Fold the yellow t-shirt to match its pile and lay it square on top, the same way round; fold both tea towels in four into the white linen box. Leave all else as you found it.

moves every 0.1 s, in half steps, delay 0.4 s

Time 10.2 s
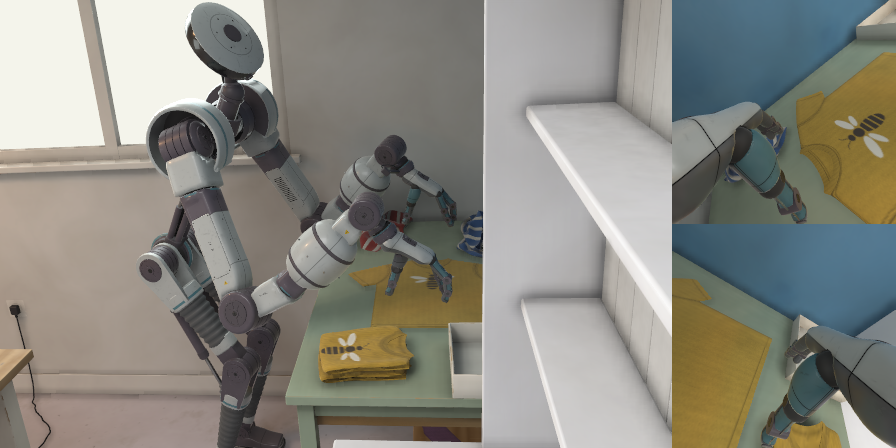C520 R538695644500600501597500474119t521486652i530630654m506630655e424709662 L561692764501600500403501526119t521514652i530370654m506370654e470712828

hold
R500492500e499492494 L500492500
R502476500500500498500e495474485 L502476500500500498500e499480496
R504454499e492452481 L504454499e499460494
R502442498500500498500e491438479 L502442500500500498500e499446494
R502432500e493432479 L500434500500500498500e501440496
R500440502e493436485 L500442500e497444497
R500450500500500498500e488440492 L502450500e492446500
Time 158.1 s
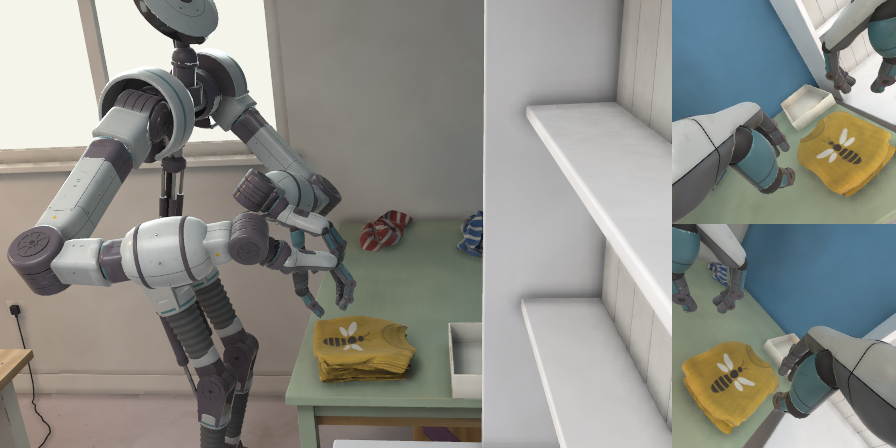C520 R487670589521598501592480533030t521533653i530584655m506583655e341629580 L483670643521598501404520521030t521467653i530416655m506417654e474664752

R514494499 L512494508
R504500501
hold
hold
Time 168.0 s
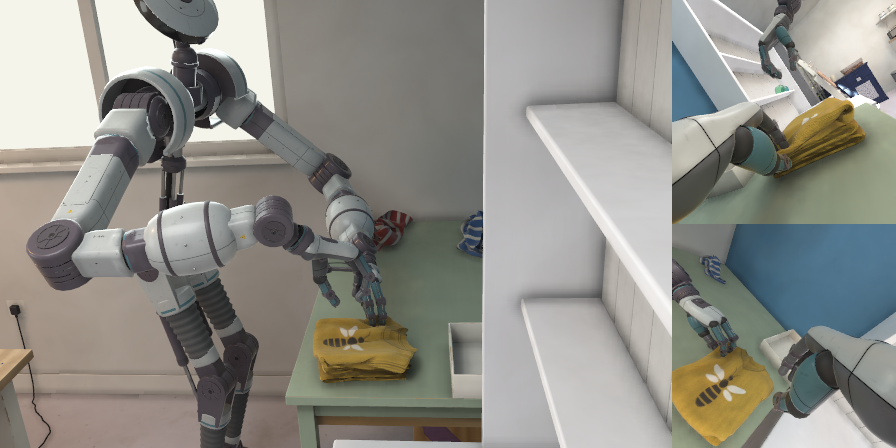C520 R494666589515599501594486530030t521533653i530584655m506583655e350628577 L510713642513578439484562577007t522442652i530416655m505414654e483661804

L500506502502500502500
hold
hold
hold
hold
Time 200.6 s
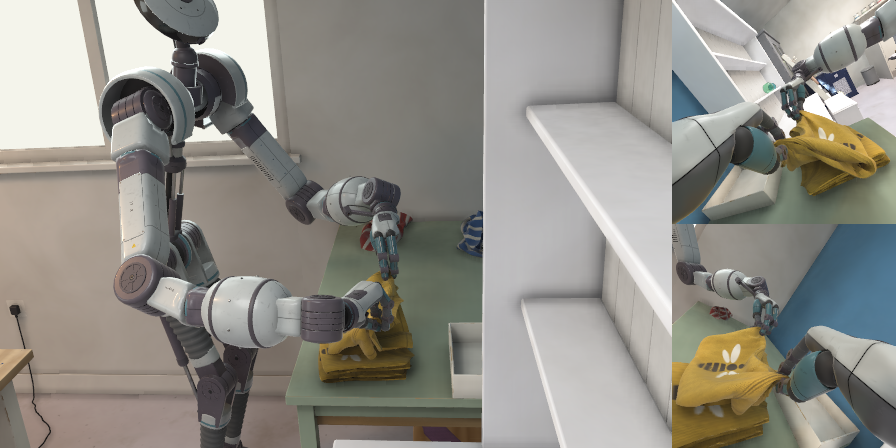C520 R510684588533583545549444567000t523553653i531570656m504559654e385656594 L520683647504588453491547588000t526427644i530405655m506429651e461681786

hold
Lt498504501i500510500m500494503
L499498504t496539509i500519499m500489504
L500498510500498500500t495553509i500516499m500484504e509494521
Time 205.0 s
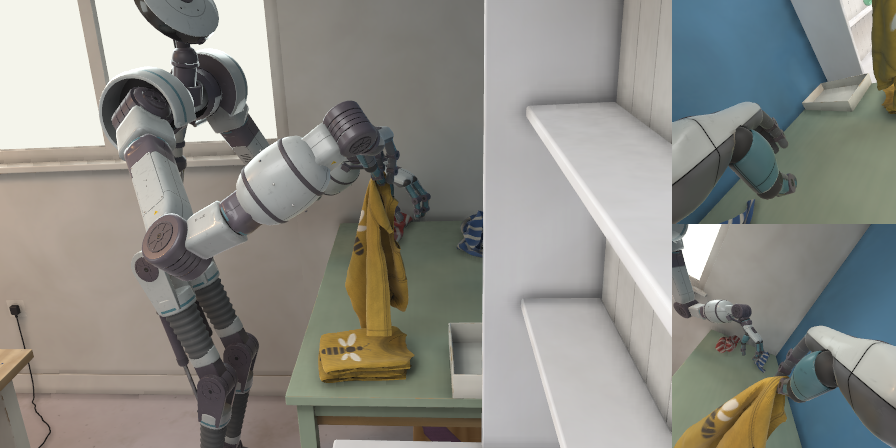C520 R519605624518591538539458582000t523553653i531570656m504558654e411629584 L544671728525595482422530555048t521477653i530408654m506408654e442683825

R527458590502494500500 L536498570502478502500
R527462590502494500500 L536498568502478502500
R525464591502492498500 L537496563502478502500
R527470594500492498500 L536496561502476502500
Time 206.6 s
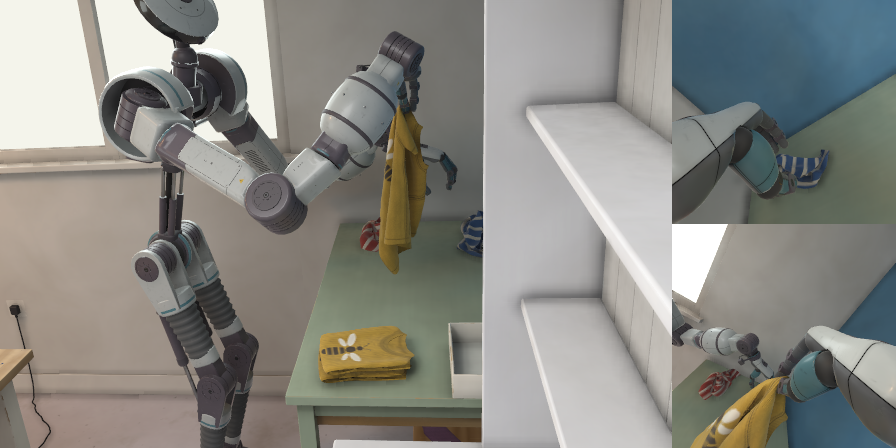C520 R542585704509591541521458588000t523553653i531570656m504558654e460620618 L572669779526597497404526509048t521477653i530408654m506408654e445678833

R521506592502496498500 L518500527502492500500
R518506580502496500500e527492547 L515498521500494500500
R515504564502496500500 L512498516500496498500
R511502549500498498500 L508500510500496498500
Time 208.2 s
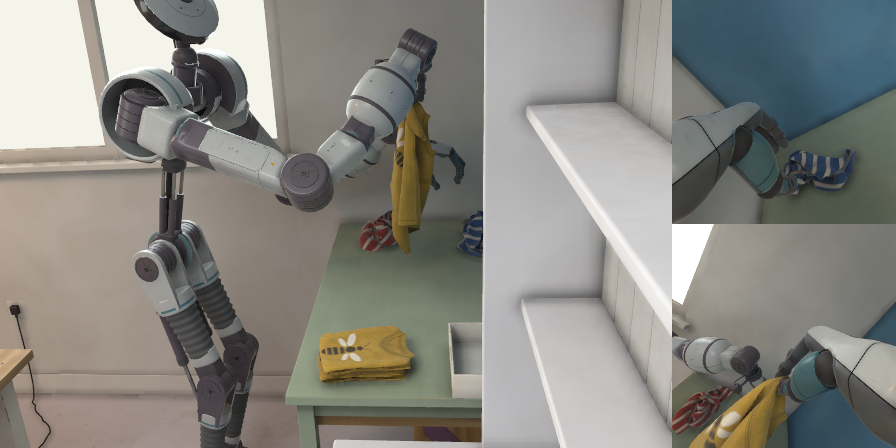C520 R550587741507590542516457589000t523553653i531570656m504558654e475617641 L580669790526597500403526500048t521477653i530408654m506408654e448677834

hold
hold
hold
hold
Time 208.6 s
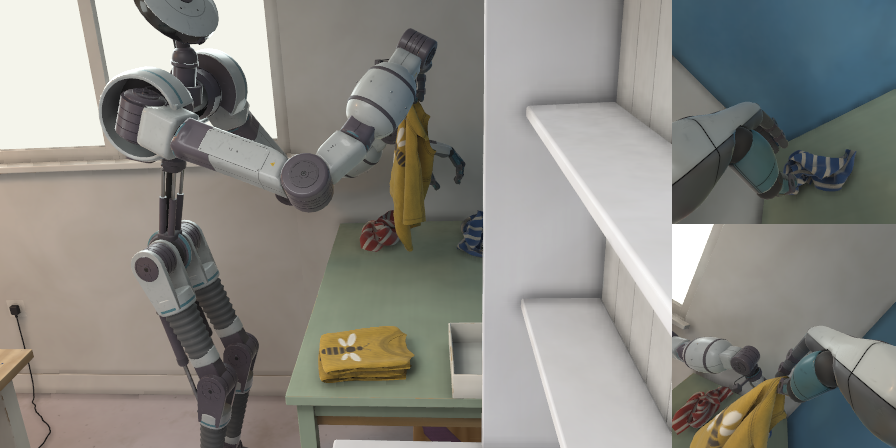C520 R550587741507590542516457589000t523553653i531570656m504558654e475617641 L580669790526597500403526500048t521477653i530408654m506408654e448677834

hold
hold
hold
hold
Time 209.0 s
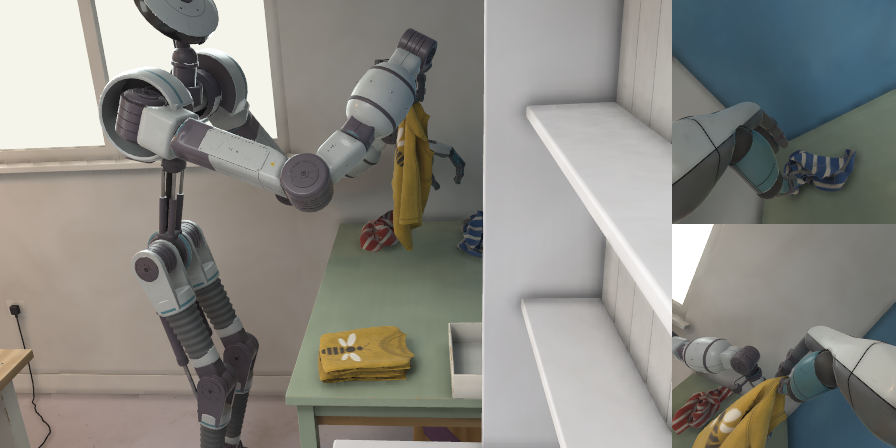C520 R550587741507590542516457589000t523553653i531570656m504558654e475617641 L580669790526597500403526500048t521477653i530408654m506408654e448677834

hold
hold
hold
hold
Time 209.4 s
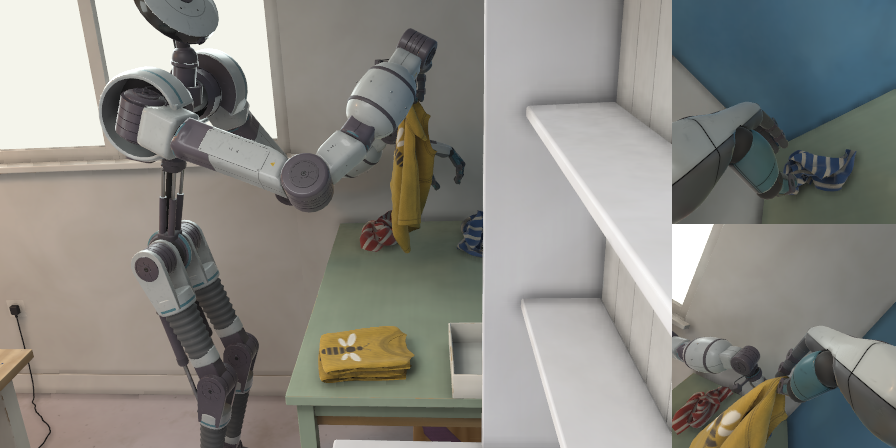C520 R550587741507590542516457589000t523553653i531570656m504558654e475617641 L580669790526597500403526500048t521477653i530408654m506408654e448677834

hold
hold
hold
hold
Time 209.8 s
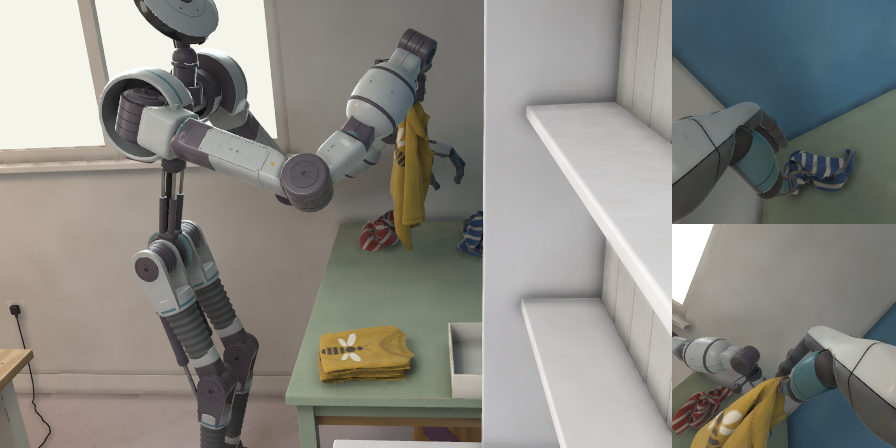C520 R550587741507590542516457589000t523553653i532570656m504558654e475617641 L580669790526597500403526500048t521477653i530408654m506408654e448677834

hold
hold
hold
hold
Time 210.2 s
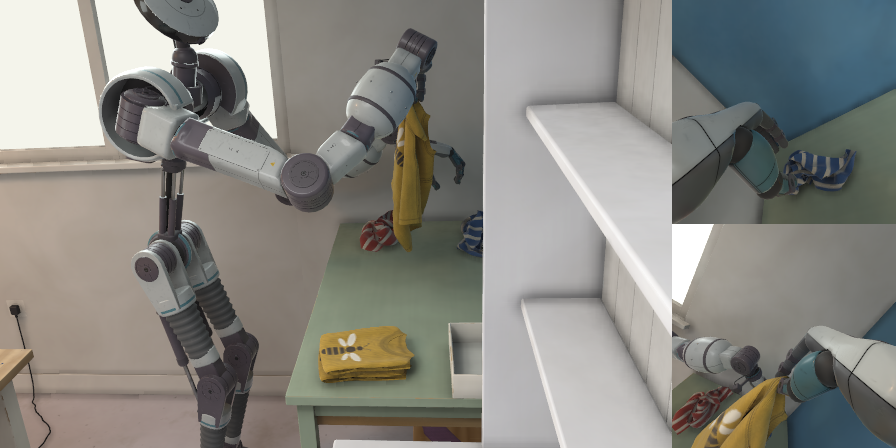C520 R550587741507590542516457589000t523553653i532570656m504558654e475617641 L580669790526597500403526500048t521477653i530408654m506408654e448677834

hold
hold
hold
hold
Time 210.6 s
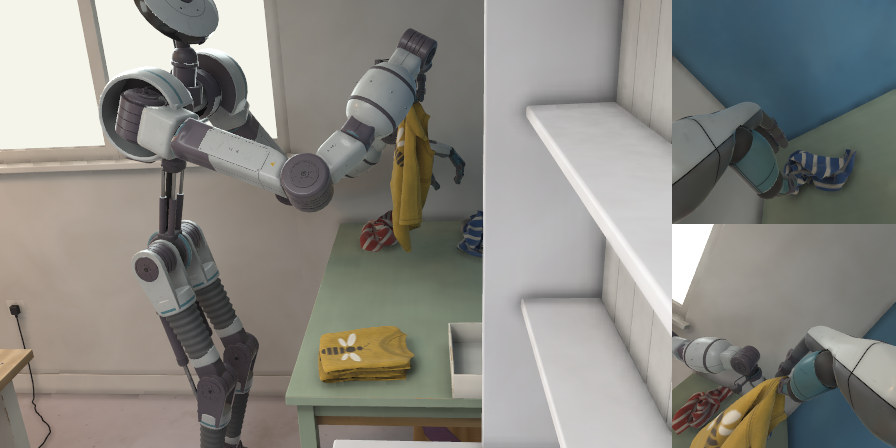C520 R550587741507590542516457589000t523553653i532570656m504558654e475617641 L580669790526597500403526500048t521477653i530408654m506408654e448677834

hold
hold
hold
hold
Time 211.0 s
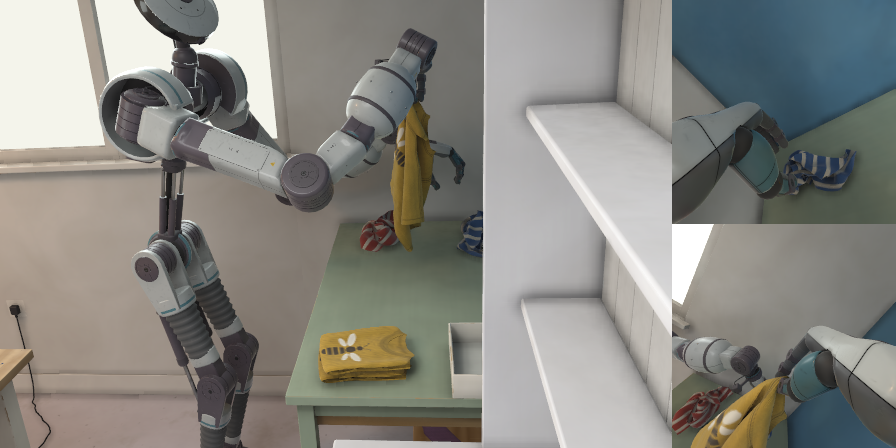C520 R550587741507590542516457589000t523553653i532570656m504558654e475617641 L580669790526597500403526500048t521477653i530408654m506408654e448677834

hold
hold
hold
hold
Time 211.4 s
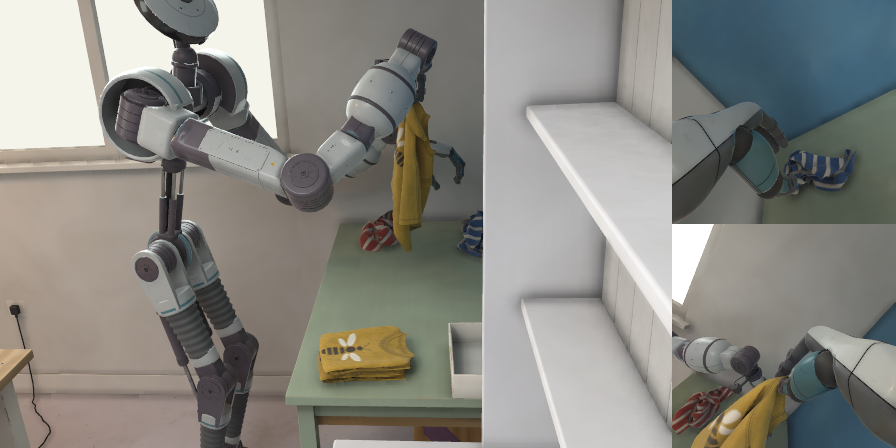C520 R550587741507590542516457589000t523553653i532570656m504558654e475617641 L580669790526597500403526500048t521477653i530408654m506408654e448677834

hold
hold
hold
hold
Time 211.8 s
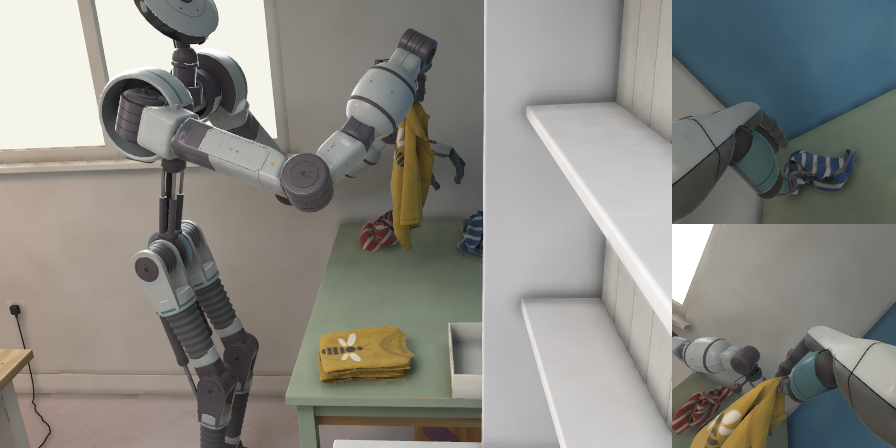C520 R550587741507590542516457589000t523553653i532570656m504558654e475617641 L580669790526597500403526500048t521477653i530408654m506408654e448677834

hold
hold
hold
hold
hold
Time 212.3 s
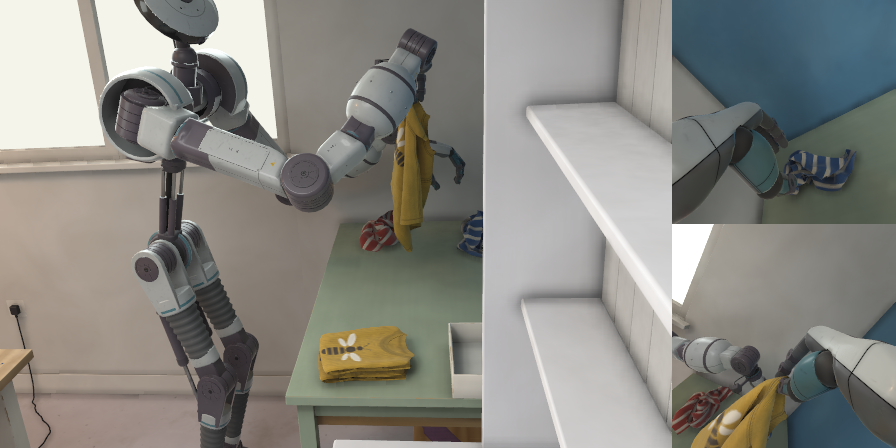C520 R550587741507590542516457589000t523553653i532570656m504558654e475617641 L580669790526597500403526500048t521477653i530408654m506408654e448677834

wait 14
R499522496496500501500
R498546490494500499500
R496566482492500500500
R494572473492500502500
R491572461492500502500
R489568449494500501500
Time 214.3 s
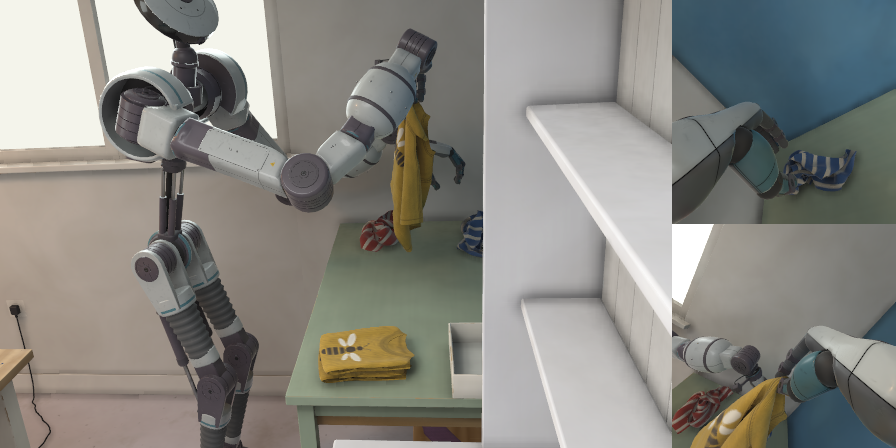C520 R550590740507591540516459590000t523553653i532570656m504558654e474619640 L580669790526596500404526500048t521477653i530408654m506408654e448677834

R485560442496500501500
R484556436496498501500
R483554432494498501500
R484552430
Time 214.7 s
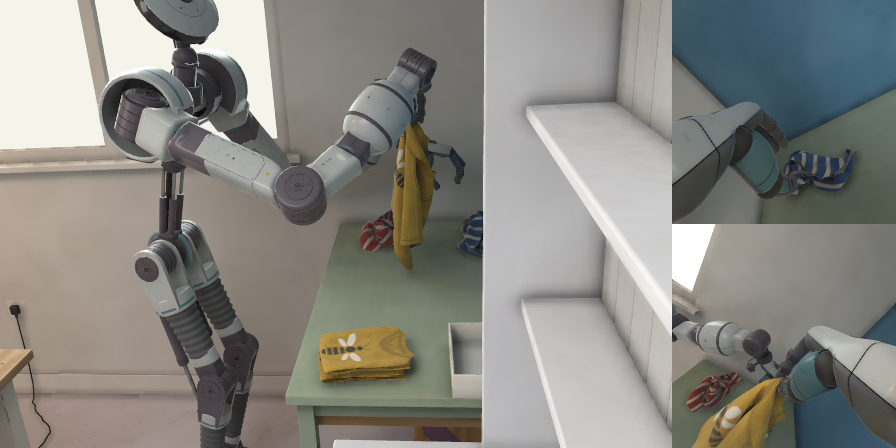C520 R549605733507593535516464592000t523553653i532570656m504558654e468627634 L580669790526597500403526500048t521477653i530408654m506408654e448677834

R484552430497500503500
R485552432495500503500
R483552434494500501500
R484556438494500501500e458514460
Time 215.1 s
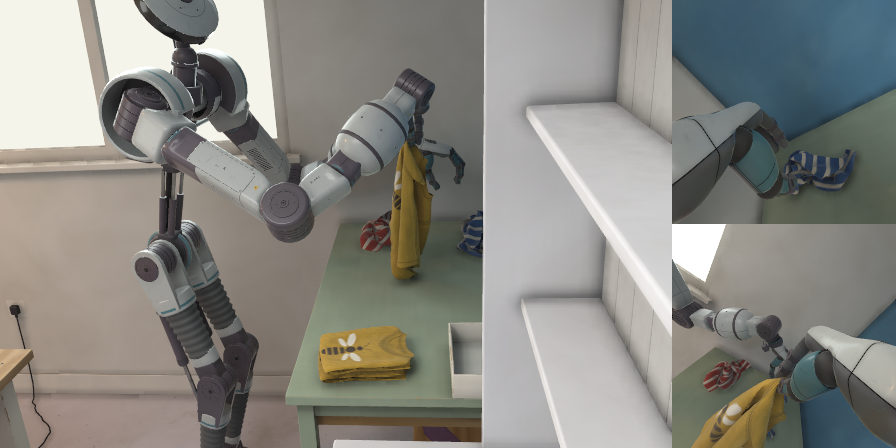C520 R545617720506594533516467593000t523553653i532570656m504558654e459633625 L580669790526597500403526500048t521477653i530408654m506408654e448677834

R486560438494500501500
R486558438494500501500
R486558438494500501500
R486560440494500501500
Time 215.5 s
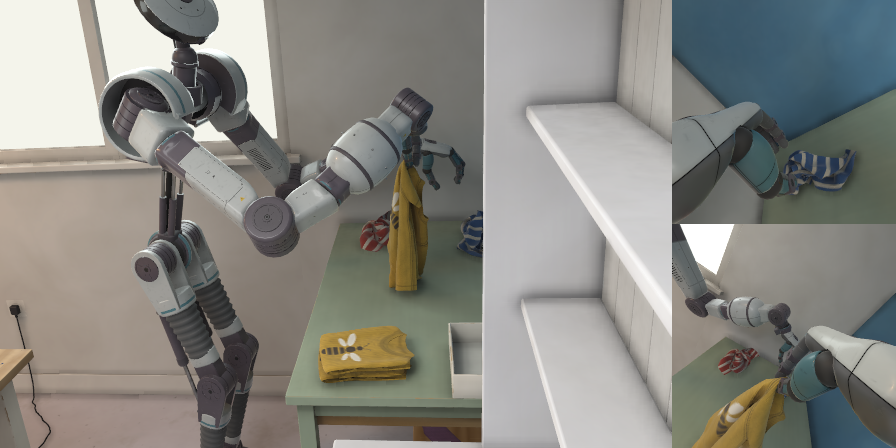C520 R542628705506595530516470594000t523553653i532570656m504558654e450637617 L580669790526597500403526500048t521477653i530408654m506408654e448677834

R488560437492500502500
R486560438493500504500
R486560438495500503500
R486562438494500501500
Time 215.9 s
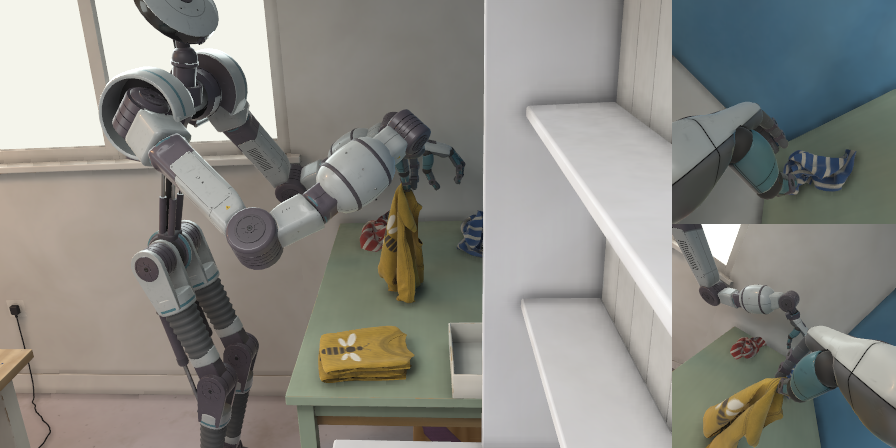C520 R539641692505596526516473595000t523553653i532570656m504558654e441641611 L580669790526597500403526500048t521477653i530408654m506408654e448677834

R488560437494500501500
R486558438
R486558438496502501500
R487558435
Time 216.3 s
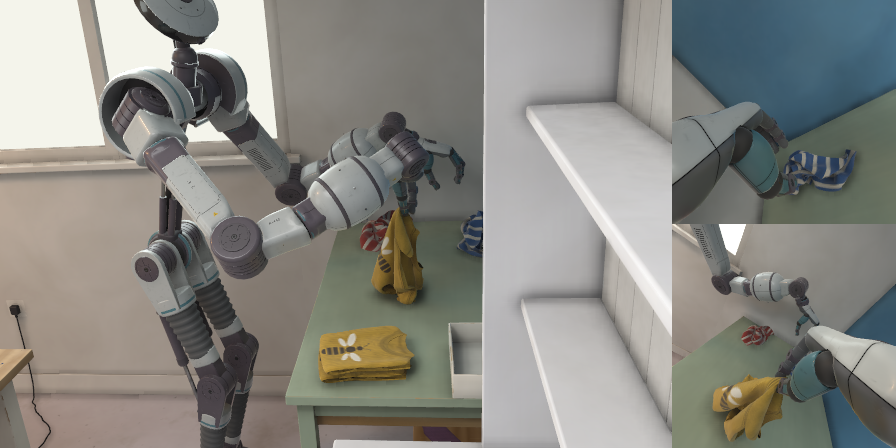C520 R535654679504597522517477596000t523553653i532570656m504558654e433643606 L580669790526597500403526500048t521477653i530408654m506408654e448677834

R487556435498504500500
R488558437498504500500
R488558437496502501500e467502481
R488556437496502501500e471500482
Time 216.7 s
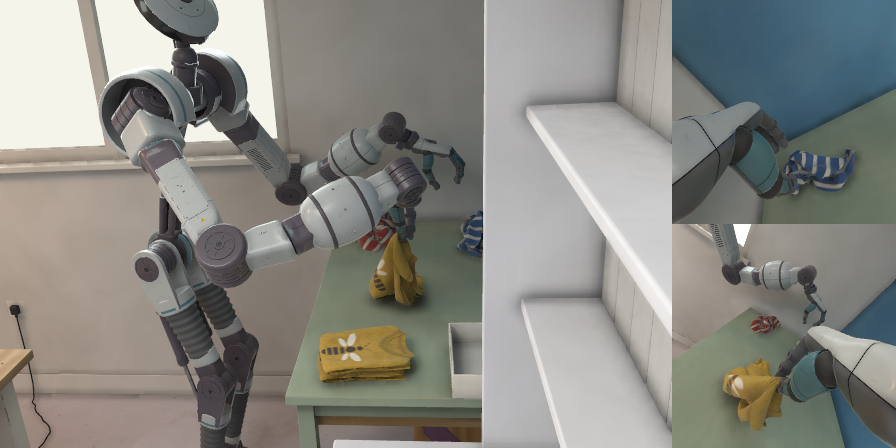C520 R533667665504598519518480596000t523553653i532570656m504558654e425646601 L580669790526597500403526500048t521477653i530408654m506408654e448677834

R489552441e472502486
R491548449498502500500e477504491
R492538457e482502494
R494530466498502500500
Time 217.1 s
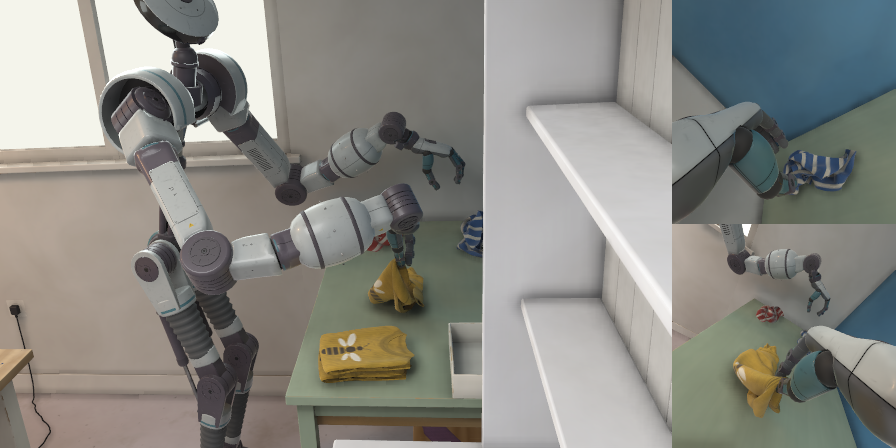C520 R530679652504598518520482596000t523553653i532570656m504558654e418647598 L580669790526597500403526500048t521477653i530408654m506408654e448677834

R498516480
hold
R500500500
hold
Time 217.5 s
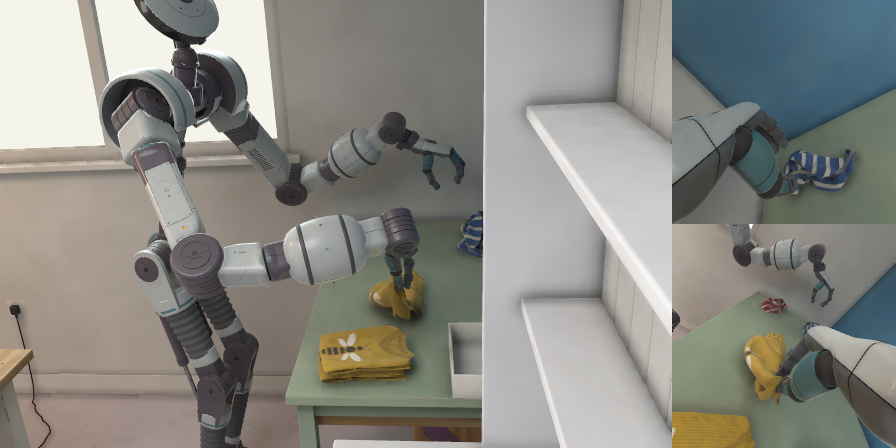C520 R528688641504598517521482596000t523553653i532570656m504558654e414647597 L580668790526597500403526500048t521477653i530408654m506408654e448677834

hold
hold
R501482506500498500500 L503494487497506507500t500503500i500497500m500497500
R503464512502496500500 L506488474494514512500t500504500i500496500m500496500
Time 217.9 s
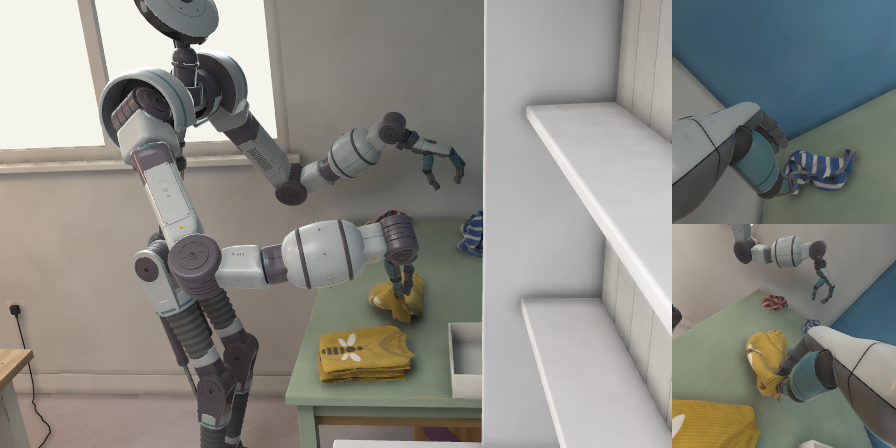C520 R528689640504598517522483596000t523553653i532570656m504558654e414648597 L580669790526597500403526500048t521477653i530408654m506408654e448677834

R508446517504496499500 L510482463491520516500i500496500
R507442521504494499500 L510482455488522521500
R507434523504494499500 L511476450488524521500
R507430523504494499500 L510474446488524521500
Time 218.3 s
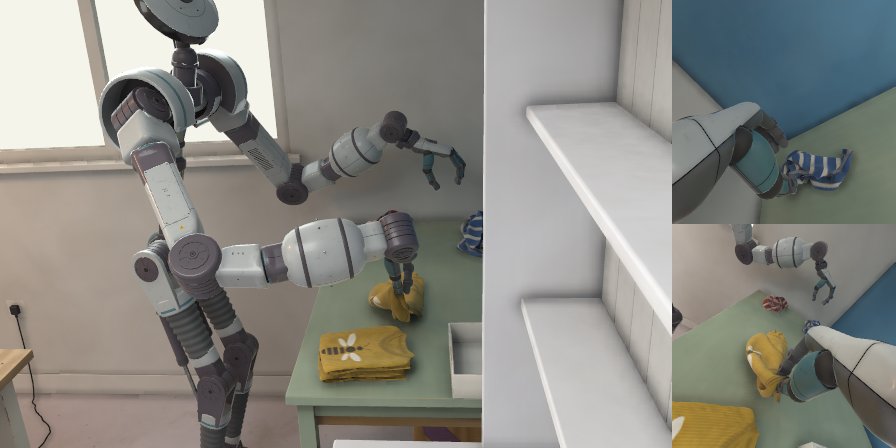C520 R528686641504598517521482596000t523553653i532570656m504558654e415647596 L580667787522597497403522504053t521479653i530406654m506405654e451675834

R508428525504494501500 L510474444486524522500
R509426529504494501500 L510470442486526522500
R507426531504494501500 L509472441486526522500
R509424531504494499500e531474503 L511472438486526522500
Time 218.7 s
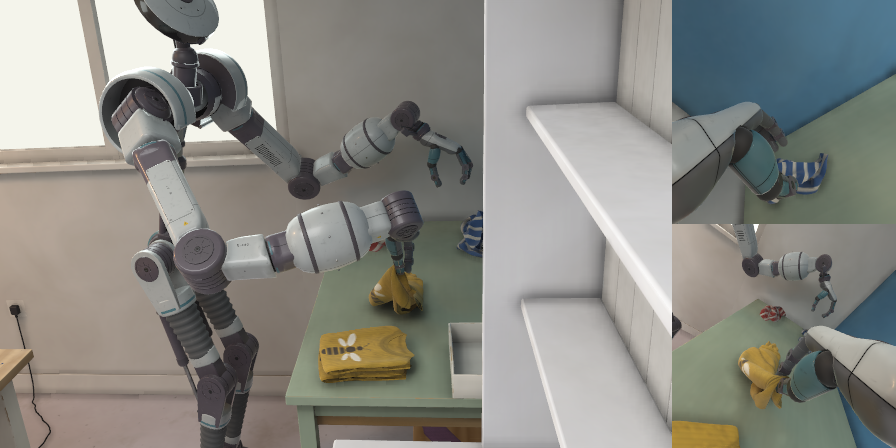C520 R529672645504598520516480596000t523553653i532570656m504558654e419644596 L581663777506599487402509519056t521480653i530404654m506404654e463670830

R509418533504492499500e538470504 L510470436488526519500
R510414535504490499500 L509466432489526513500
R508416537502490502500 L509470430490526510500
R511414539502490502500 L509466432492526510500
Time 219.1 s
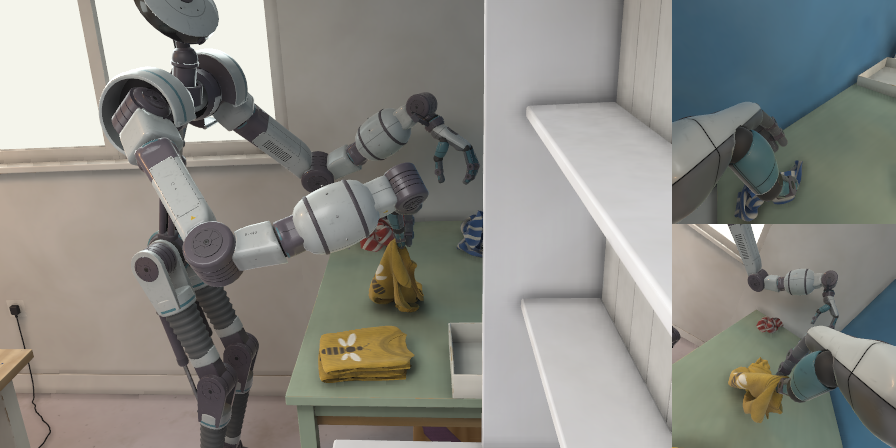C520 R531657652503597523512477597000t523553653i532570656m504558654e425640597 L582658764487597479407496537056t521480653i530404654m506404654e475663823

R511410541502490502500 L509462432492526508500
R509414541502488500500 L507466431490526508500
R509414541502488500500 L504466425490526510500
R509414539502490500500 L501462424490526510500
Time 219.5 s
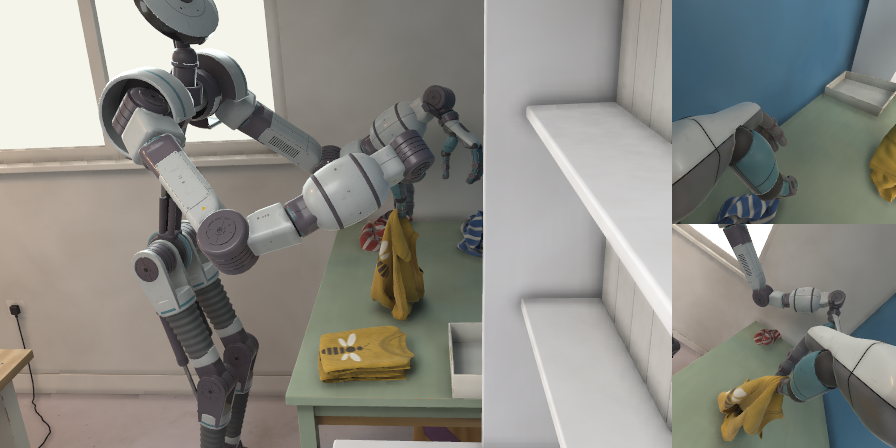C520 R533638660502597525505475597000t523553653i532570656m504558654e435633600 L584650749474594476417491554056t521480653i530404654m506404654e486655813

R508418537502490502500e548456522 L495464421490526510500
R508422535502488502500e546456522 L490468420486528511500
R507426533502488500500e547458524 L488468419484528512500
R507434533500488500500e543460527 L488470419484528512500
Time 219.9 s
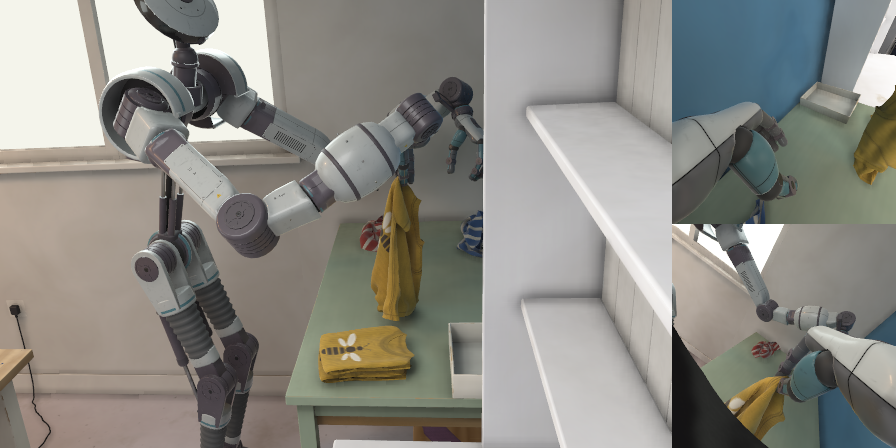C520 R535620668500597526497474596000t523553653i532570656m504558654e446626604 L584643734463590476430489570056t521480653i530404654m506404654e495647801

R507438529500488500500 L485470417484528512500e528452453
R506438527500486500500 L483468416484528512500e531440473
R504450526500488500500e530454514 L485476423486526511500e529440481
R503458524500490500500e519450502 L487478431488522509500e526444478
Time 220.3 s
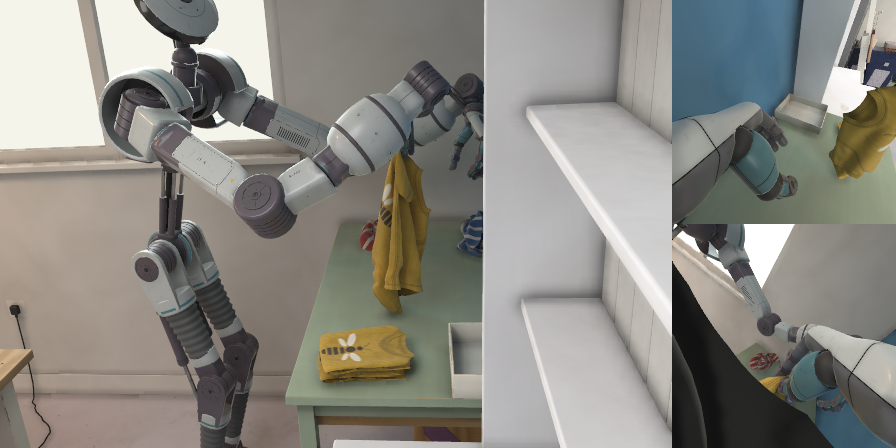C520 R536605676497596527489473596000t523553653i532570656m504558654e455617609 L581636717450583477446492584056t521480653i530404654m506404654e501638788

R501466514500492500500e515460501 L489484443490518508500e520452479
R500474510500494500500e512476508 L489486453491512506500e514462482
R501486506 L494494475495506503500e506482490
hold
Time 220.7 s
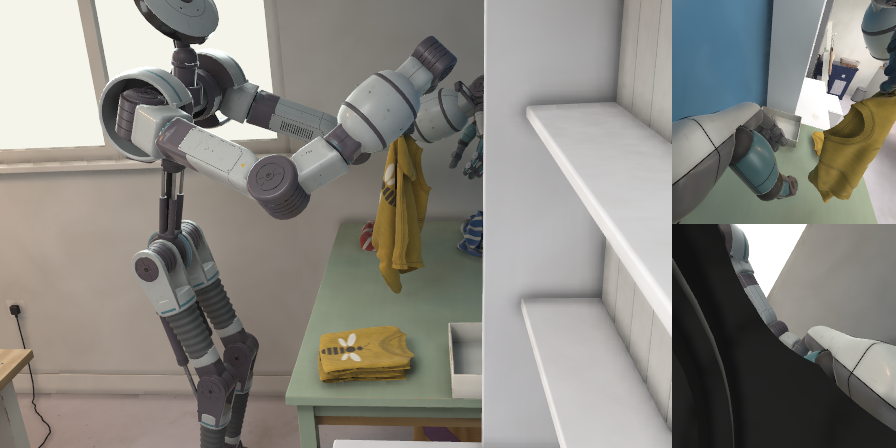C520 R537594681495596526480473594000t523553653i532570656m504558654e461607613 L577630701439577480465497593056t521480653i530404654m506404654e507626782

hold
hold
hold
hold
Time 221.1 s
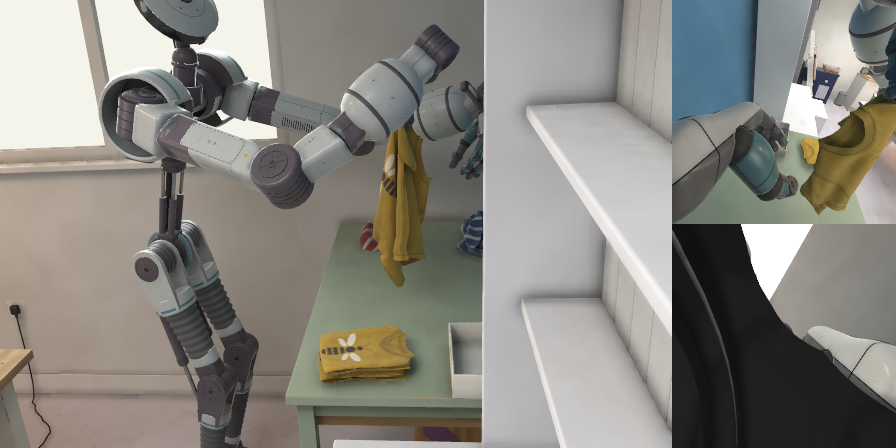C520 R537590682494596526478473594000t523553653i532570656m504558654e463604614 L575628694436574481471499596056t521480653i530404654m506404654e509620779

hold
hold
hold
hold
